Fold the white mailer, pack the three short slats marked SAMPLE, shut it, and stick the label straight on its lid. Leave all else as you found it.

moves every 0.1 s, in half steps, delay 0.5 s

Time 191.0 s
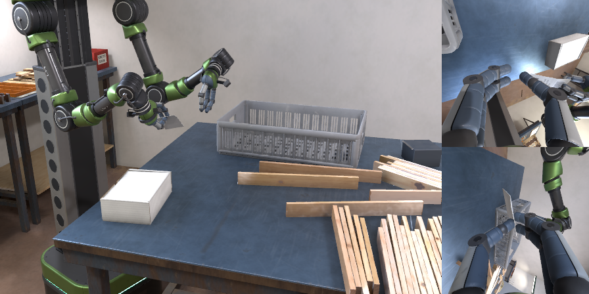C520 R443620665538539584491411545000t500492645i512505646m488506646e356619671 L480620698474588461464454419013t500516646i512485647m488485647e430621762

B513450487
B512454488
B511458489
B510462489
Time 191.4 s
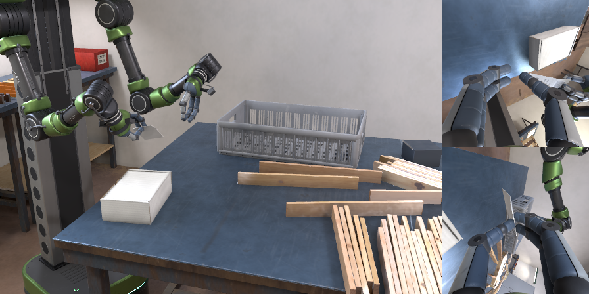C520 R428620639542539582493411546000t500492645i512505646m488506646e344619653 L466620671472589463460454421013t500516646i512485647m488485647e421621740

B509466491
B508471492
B507476493
B505481495
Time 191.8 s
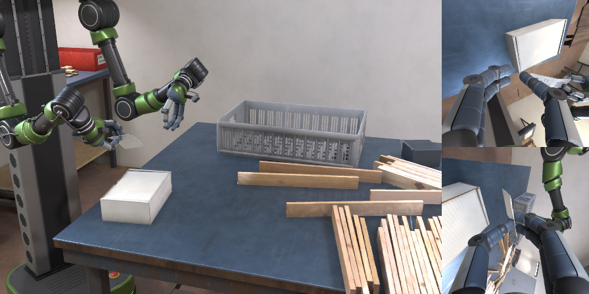C520 R413620617545539580494411546000t500492645i512505646m488506646e329619633 L453620647471589464457454422013t500516646i512485647m488485647e410621717

B504485496
B503490497
B501495499
hold
